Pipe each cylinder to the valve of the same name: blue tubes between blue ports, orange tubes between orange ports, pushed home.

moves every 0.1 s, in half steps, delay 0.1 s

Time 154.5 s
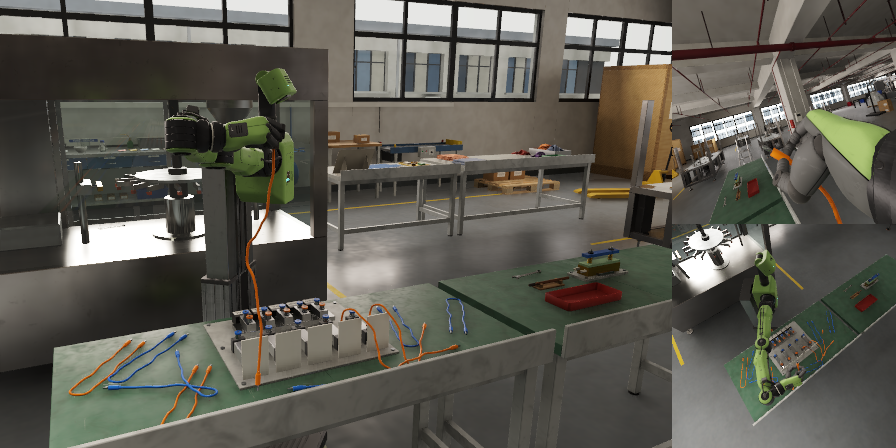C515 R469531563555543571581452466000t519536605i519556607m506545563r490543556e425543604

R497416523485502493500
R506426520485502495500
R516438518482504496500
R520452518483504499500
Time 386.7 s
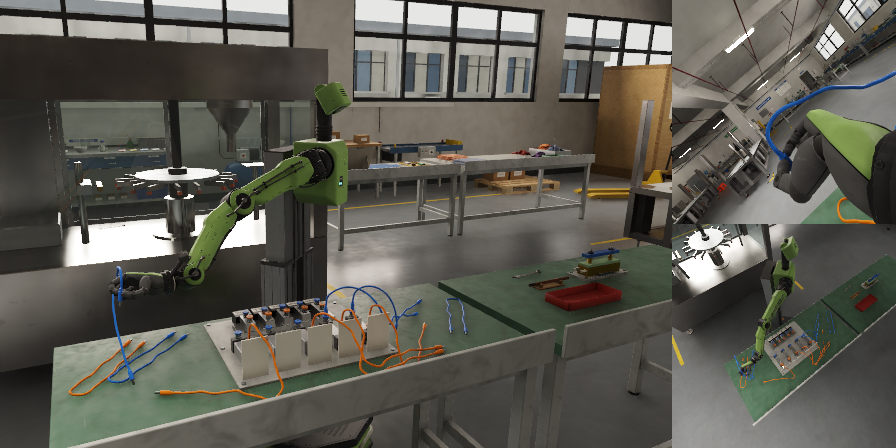C515 R365640578477516404404482521000t518536606i519556607m507545562r490543555e426597671

R570562529514498504500t500514493i504484488m500500501
R575558533512498503500t501517491i505482485
R579552535511498500500t500514493i504484488
R581546540509496500500t501517491i505482485
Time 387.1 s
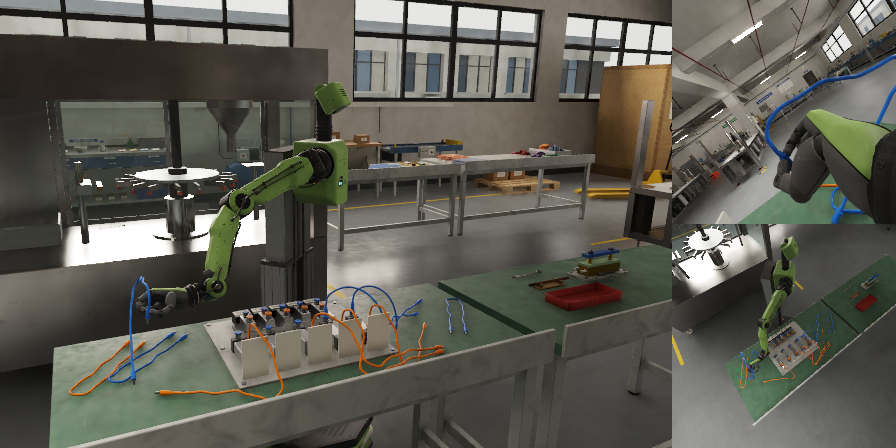C515 R383657586478526406404477516000t518536606i519556607m507545563r490543555e426597671

R583538546t501520489i505480483
R581530549505498498500t502522486i506478480
R579526553t502525484i506476478
R579520559503498497500t503526483i507475477
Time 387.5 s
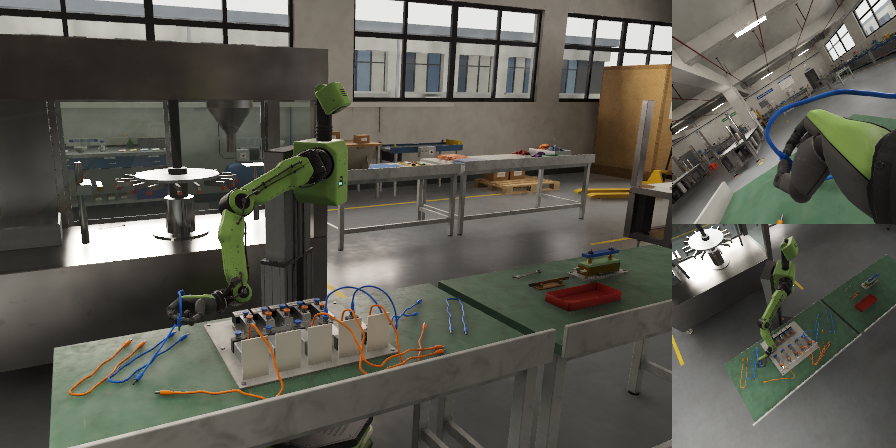C515 R401665596480530407404477513000t518536606i519556607m507545563r490543555e425597671

R576514565502500495500
R572508569501502494500
R567502576501502492500
R563498579498504490500
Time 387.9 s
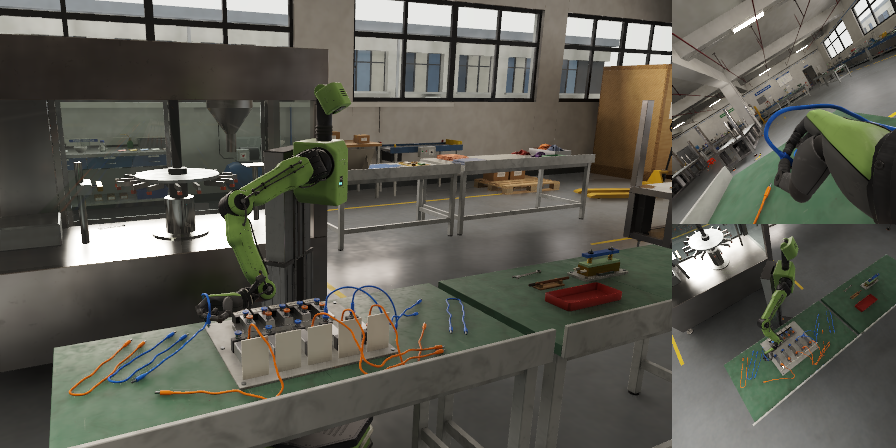C515 R418668611481532407403481514000t518537605i519557607m507545563r490543555e424598673

R562496578493506486500
R558496565493508482500
R539506526490508478500
R519520487490508478500
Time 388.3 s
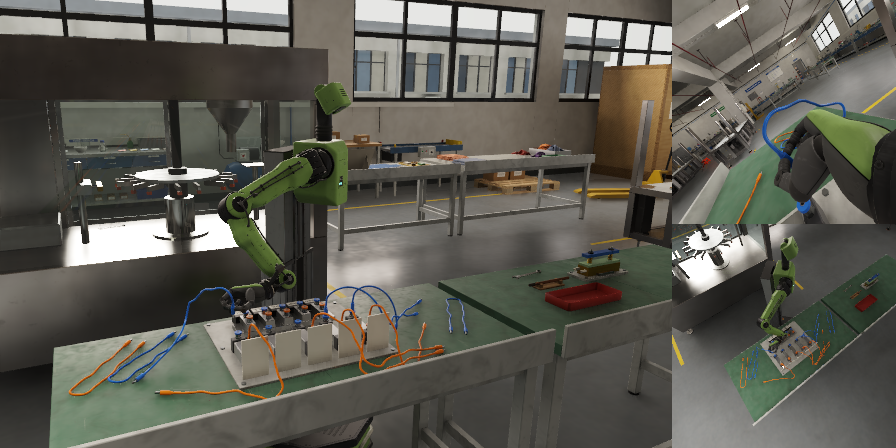C515 R430668626480531407402493519000t518537605i519557607m507545563r490543555e424602675

R505524469495504482500t503522486i507475478
R498520471497500488500t502519490i506478482m500500499r500501499
R497510483t501515493i505481485
Rt501511495i504484488
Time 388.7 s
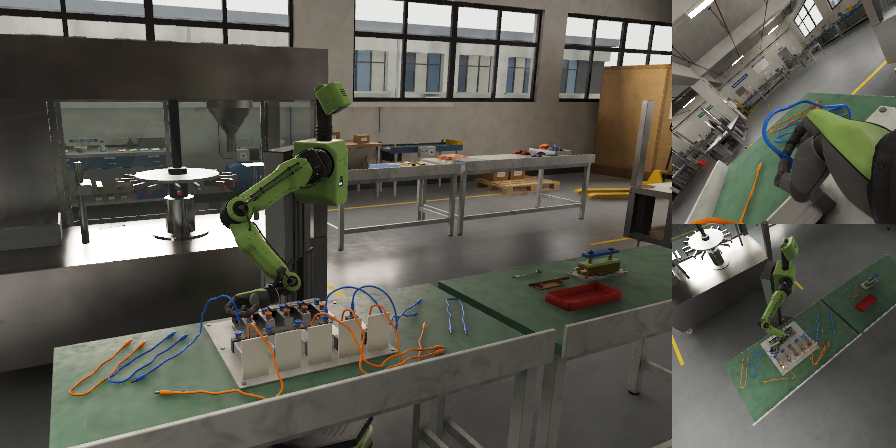C515 R431672620481529406402505521000t518537605i519557607m507545562r490544555e425605676

Rt500509496i503486489
Rr500500501
hold
hold
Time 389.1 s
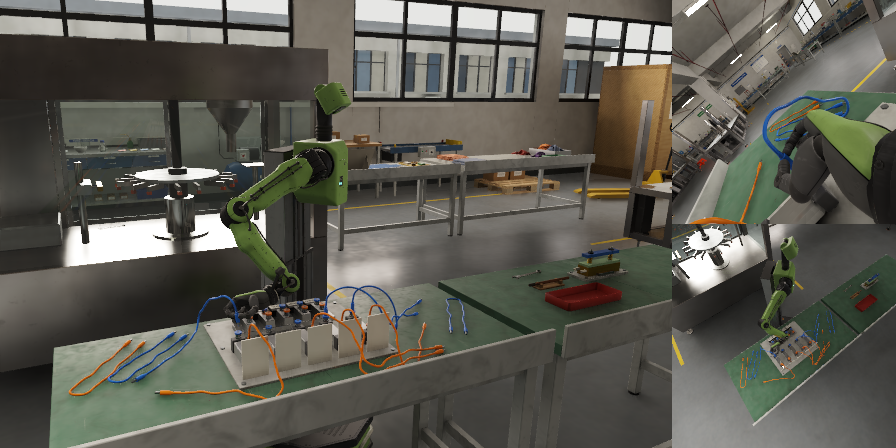C515 R431672620481529406402505521000t517536606i520556607m507545562r490544555e425605676

hold
hold
hold
hold
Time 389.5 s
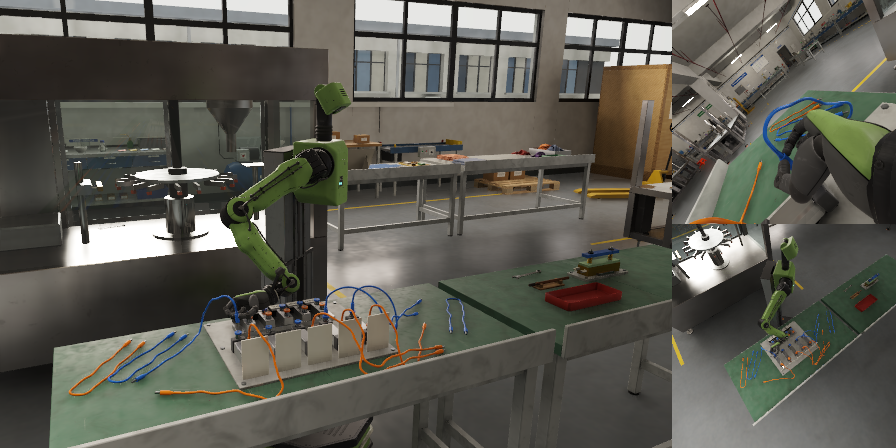C515 R431672620481529406402505521000t517536606i520556607m507545562r490544556e425605676

hold
hold
hold
hold
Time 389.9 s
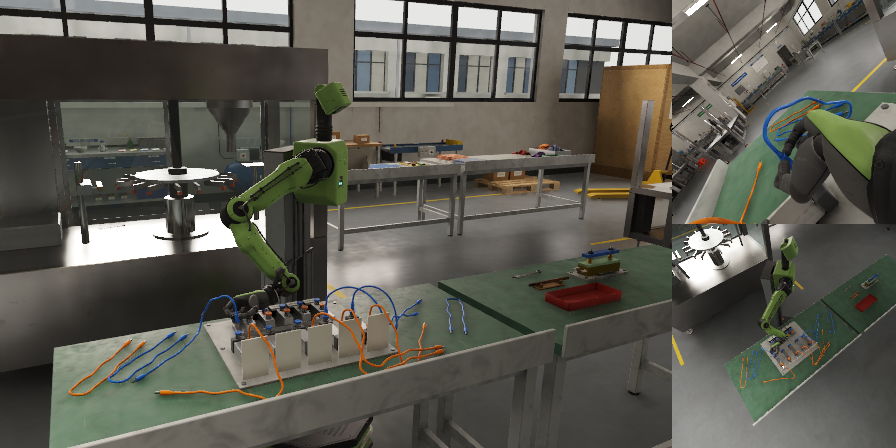C515 R431672620481529406402505521000t517536606i520556607m507545562r490544556e425605676

hold
hold
hold
hold
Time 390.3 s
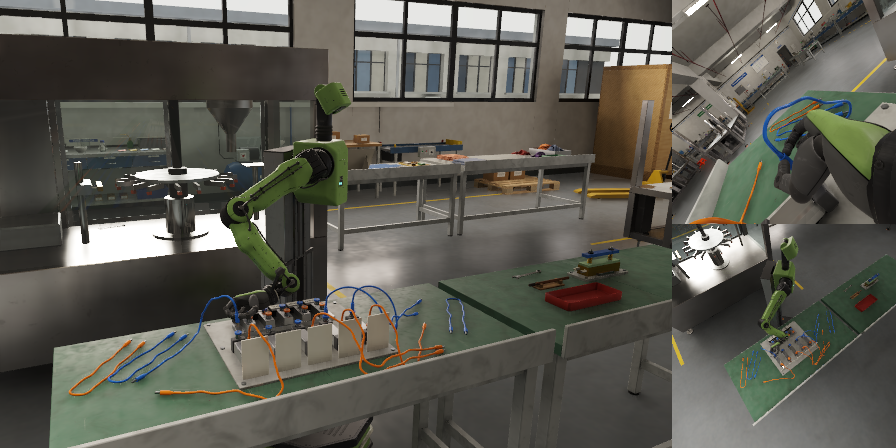C515 R431672620481529406402505521000t517536606i520556607m507545562r490544556e425605676

hold
Rt501511495i502486490m500500501r500499500
hold
hold
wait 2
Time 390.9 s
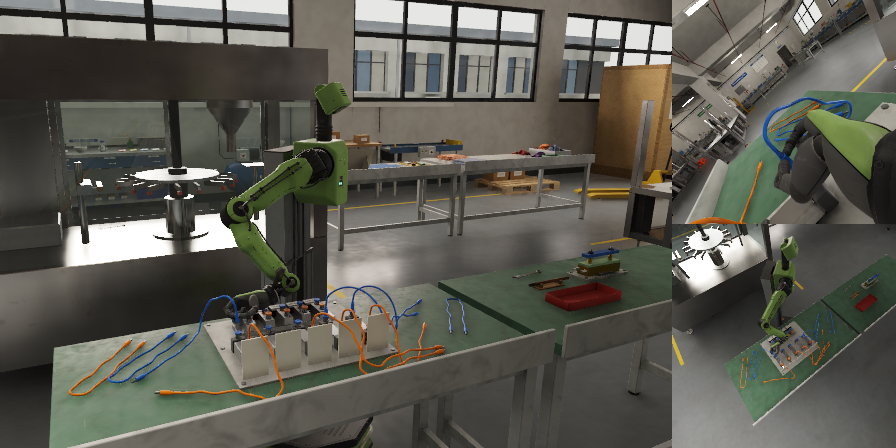C515 R431672620481529406402505521000t517536606i519556607m507545563r490543556e425605676

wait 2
R500500500
R501504498504502502500
R500508496506502505500
R499510497506502505500
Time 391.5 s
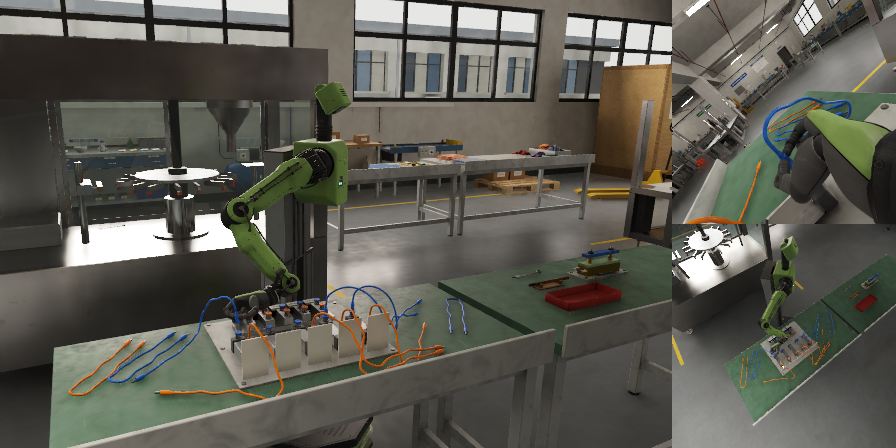C515 R431673619480531407402503522000t517536606i519556607m507545563r490543556e425606676

R499510497507502503500
R501510498504506502500
R500510500502508501500
R499510502500508500500
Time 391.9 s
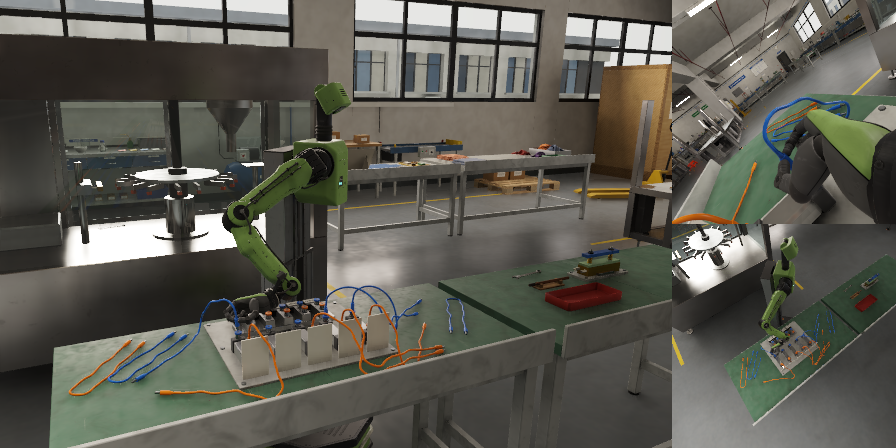C515 R431676619476533409403500526000t517536606i519556607m507545563r490543556e426610678

R499510502501508498500t502511495
R502508501500506500500
R502506501500504500500
R501504503500504500500
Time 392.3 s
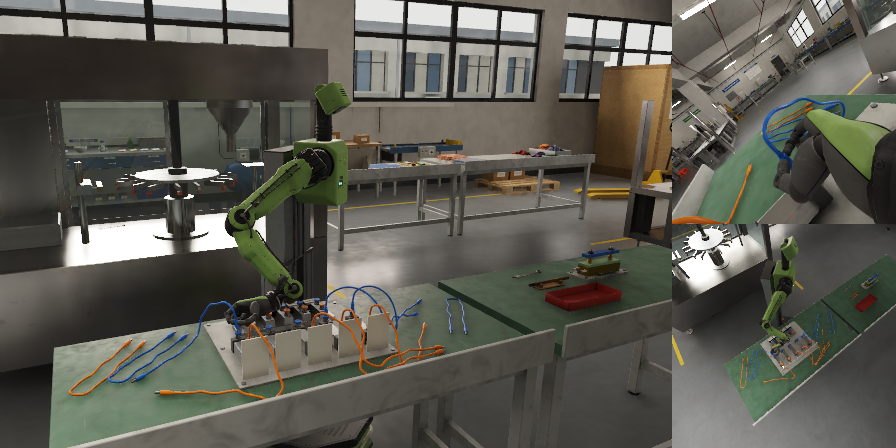C515 R431678619472533410405501531000t518536606i519556607m507545563r490543556e427613679

R502504505500504500500
Rt501514493i503484488
R502502501t502517491i504482485
Rt502520489i504480483
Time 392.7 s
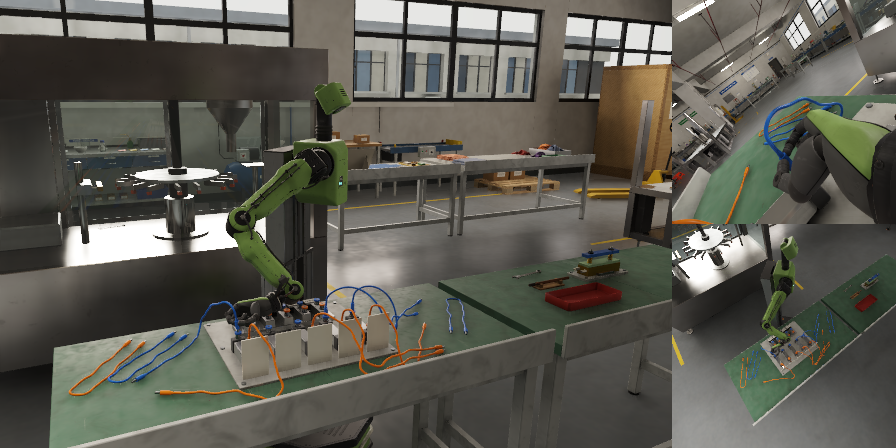C515 R431678620470533411405501532000t519536606i519556607m507545563r490543556e427614679

Rt502522487i505478481
Rt503525484i506476478
Rt503526483i506475477
hold
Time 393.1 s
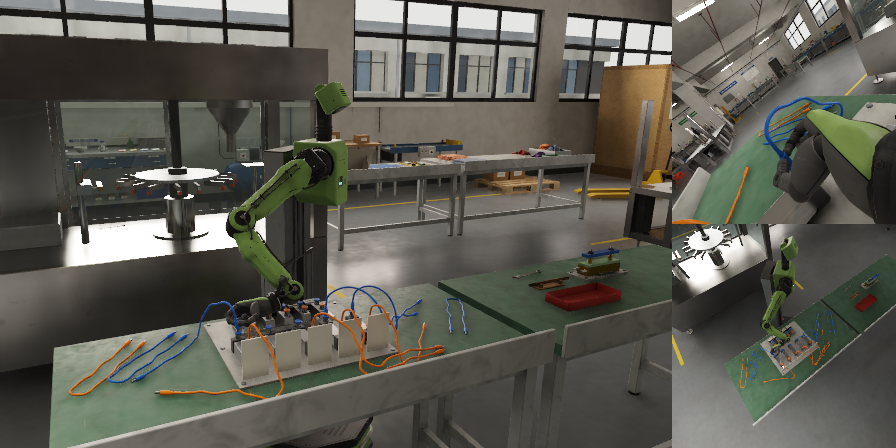C515 R431678620470533411405501532000t519536606i519557607m507545563r490543556e427614679

R504504502500502500500
R504506502501506498500
R505510502501506498500
R504510502503506499500
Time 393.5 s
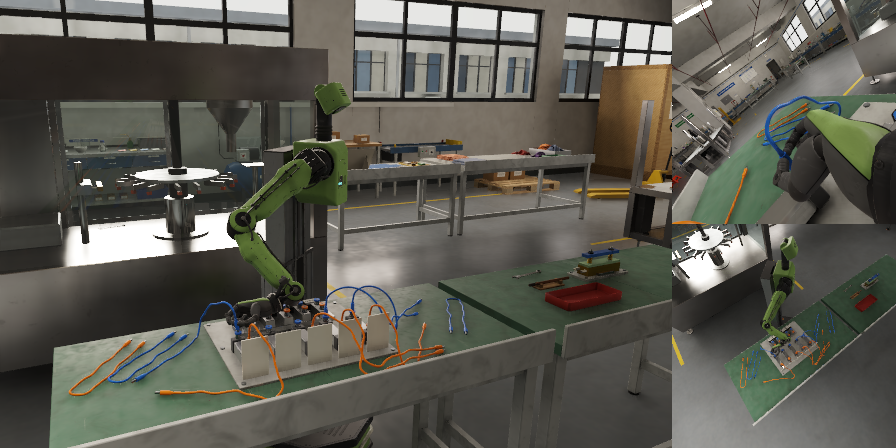C515 R431679620467534412406501535000t519537606i519557607m507545563r490543556e428616680

R504508502
R504506502501502498500
hold
hold
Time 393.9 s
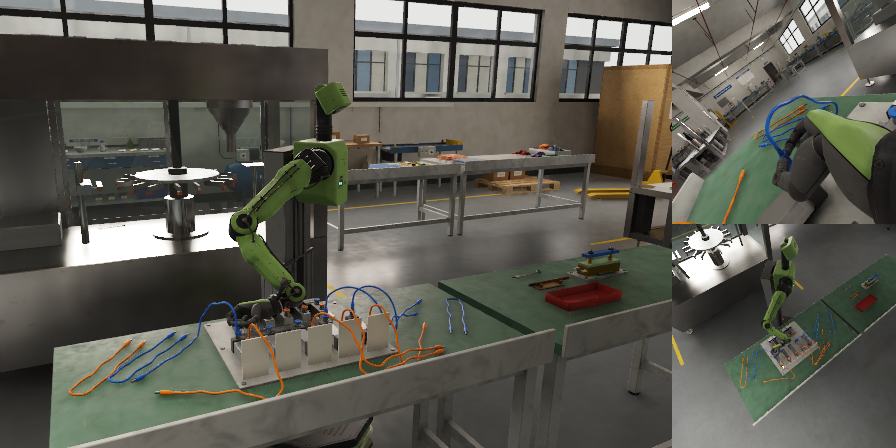C515 R431680620465534413407500538000t520537606i519557607m507545563r490543556e429617680

hold
hold
Rt501524484i506474476
hold
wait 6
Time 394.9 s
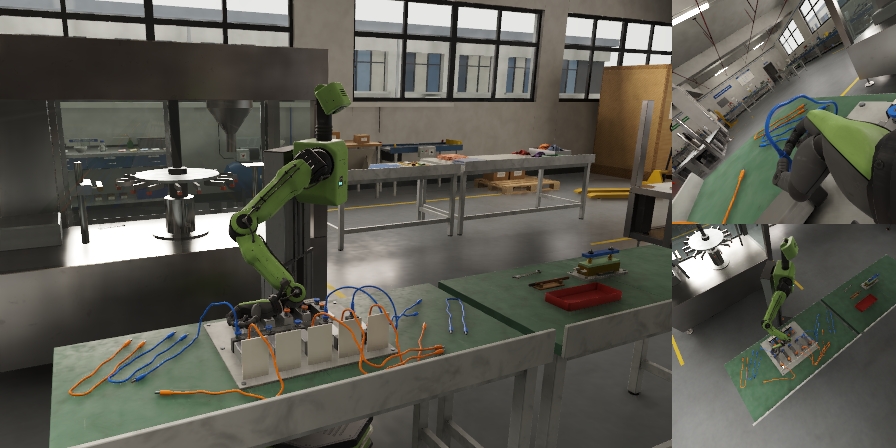C515 R431680620465534413407500537000t520537606i519557607m507545563r490543556e429617680

hold
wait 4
R504506500501504498500
R508510501501506498500
R508512501501506498500
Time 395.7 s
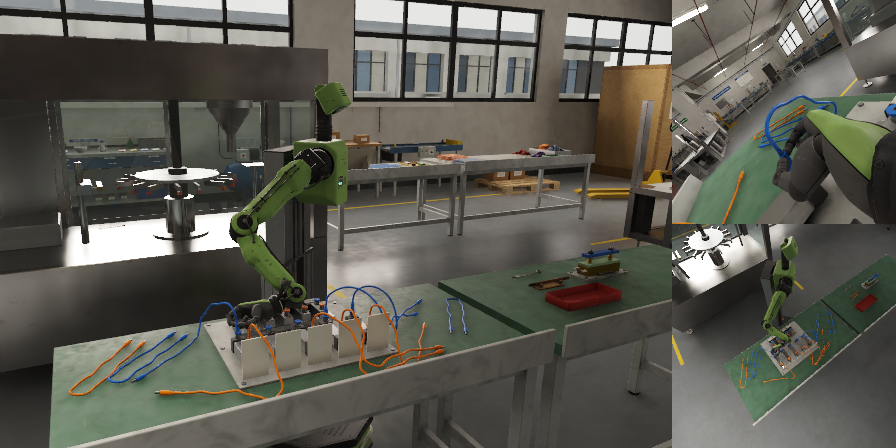C515 R431680620463533413408500539000t520537606i519558607m507545563r490543556e429618680

R506514501502506496500t502525480i506474479
R506514501502504496500
hold
hold
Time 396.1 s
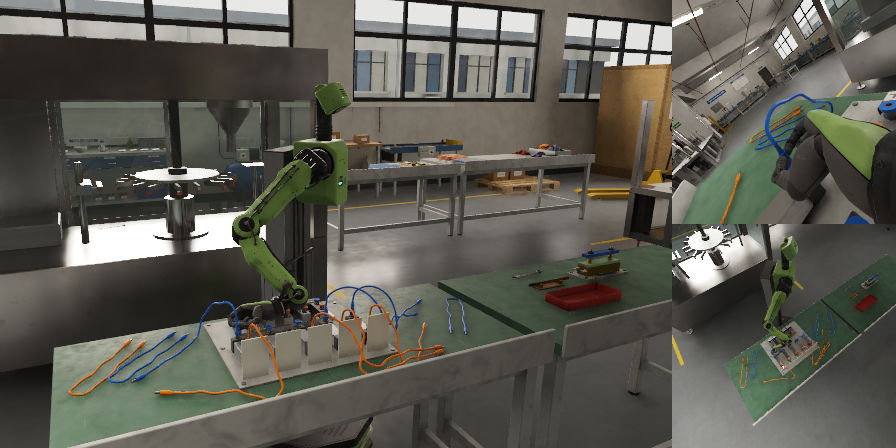C515 R431681620460534415410500543000t522539605i519558608m507545563r490543556e431621681

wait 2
R504510502502502496500
R508514501502508496500
R510516502500510496500
hold
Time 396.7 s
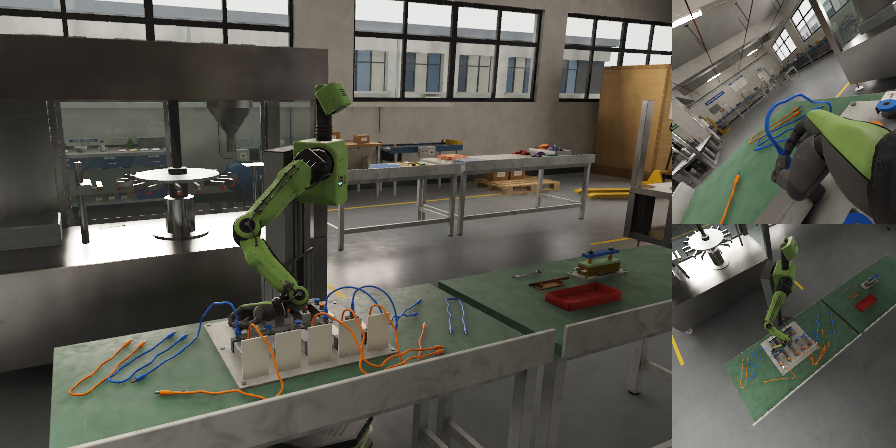C515 R432681620456533417411500546000t523539604i519559608m507545563r490543556e433623681

hold
hold
hold
hold
R511506496509508504500
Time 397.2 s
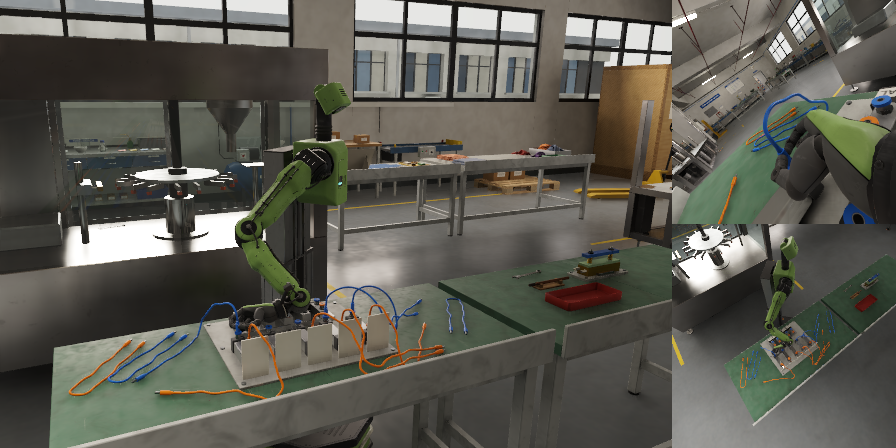C515 R432682620455534417412500547000t523539604i519559609m507545563r490543556e433623681

R512504492516516509500
R510500493510510507500
R506498496504500502500t500522483i507471477
R503496497
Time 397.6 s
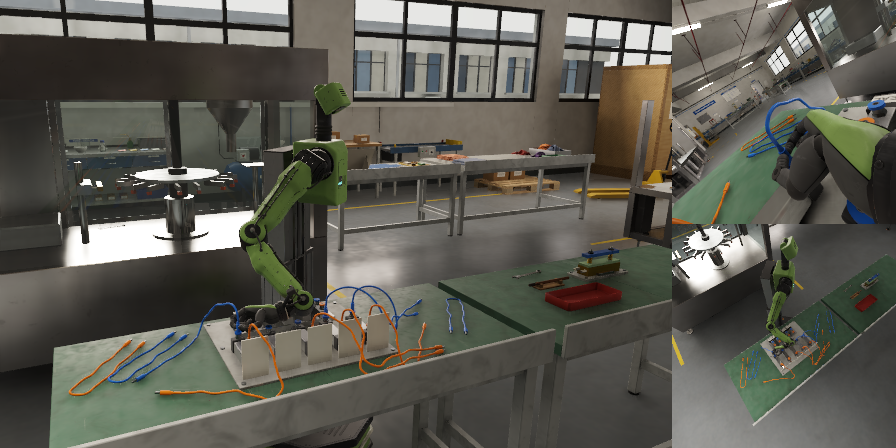C515 R432682620448537423416491553000t522541604i518561609m507545563r490543556e437626681

R503496497500498500500
hold
hold
hold
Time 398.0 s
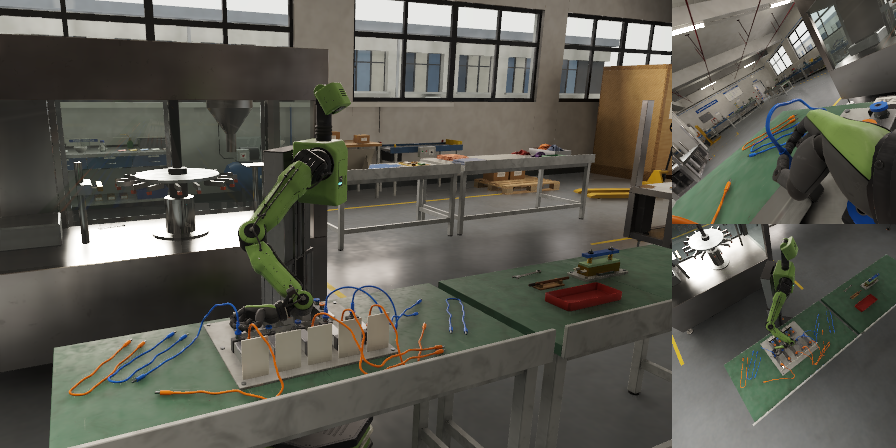C515 R432682620449537422415491552000t521541604i518560609m507545563r490543556e437626680

hold
hold
R502500501
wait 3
R500500500
hold
hold
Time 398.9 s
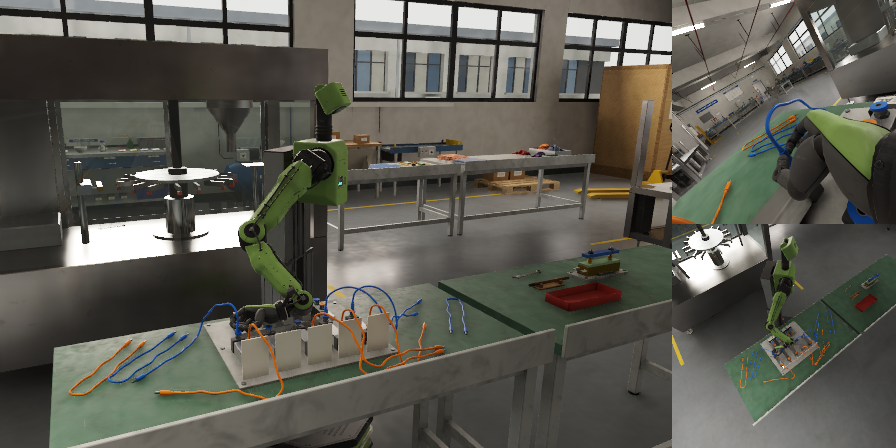C515 R432682620449537422415491552000t521540604i518560609m507545563r490543556e436625681

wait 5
Rt501518487i506476483
Rt500508496i502489495
Rt500499500i500501500
Rt500498500i500502500
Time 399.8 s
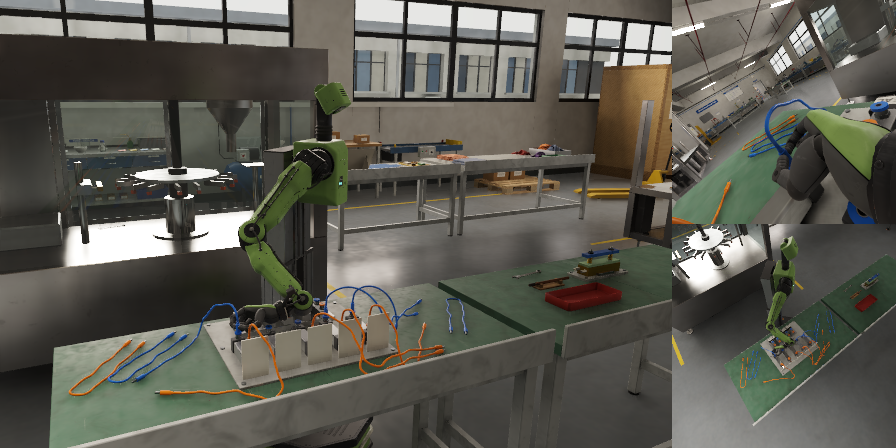C515 R432682620449536422415491552000t522539605i518560609m507545563r490543556e436625681

Rt500497500i500503500
Rt500496500i500503499
Rt498492501i499505499m500499505r500498504
Rt497493501m500498507r500497506
